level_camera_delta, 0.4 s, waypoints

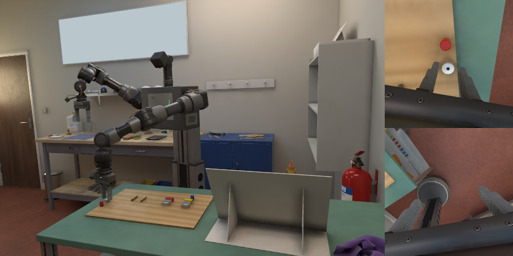R -691 168 1778, 0 100 0, -79 0 61, 110. L -448 519 1366, 0 100 0, -80 0 61, 38. Base. Camera 557, -1 14 99, 100 4 0

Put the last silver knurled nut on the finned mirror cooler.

R500500500 L501507499500500500500 B500500500
